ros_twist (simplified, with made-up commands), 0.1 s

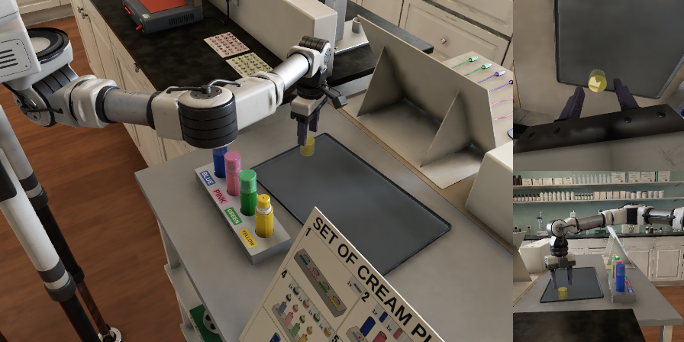R 777 -125 925, -1 0 -100, -86 -50 1, 54. Base. Camera 226 -892 1654, 34 66 -67, 87 -49 -3

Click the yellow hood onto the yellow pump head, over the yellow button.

twist: {linear: {x: 0.005, y: 0.004, z: -0.046}, angular: {x: 0.00, y: 0.00, z: 0.00}}
gripper: {position: 0.054}
cmd_vel: {linear: {x: 0.000, y: 0.000}, angular: {z: 0.00}}
